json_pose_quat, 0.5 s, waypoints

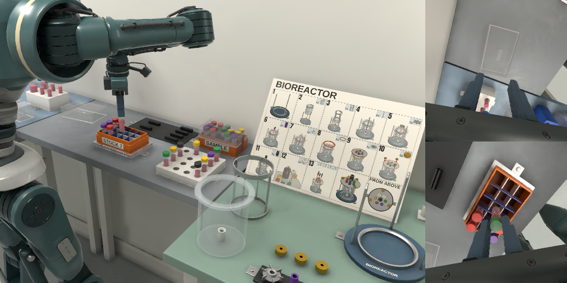R 349 -92 128, 0 0 -100, -71 -70 0, 19. L 467 216 202, 0 0 -100, -99 -16 0, 40. Base. Camera -475 -871 578, 79 42 -44, 49 -87 5
{"right": {"position": [0.349, -0.092, 0.128], "rotation": [0.001, -0.923, 0.386, 0.000], "gripper": 0.019}, "left": {"position": [0.467, 0.216, 0.202], "rotation": [0.000, -0.762, 0.647, 0.000], "gripper": 0.040}, "base": [0.000, 0.000, 0.000]}

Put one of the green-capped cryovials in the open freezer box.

{"right": {"position": [0.349, -0.092, 0.086], "rotation": [0.003, -0.924, 0.381, 0.000], "gripper": 0.015}, "left": {"position": [0.467, 0.217, 0.202]}}
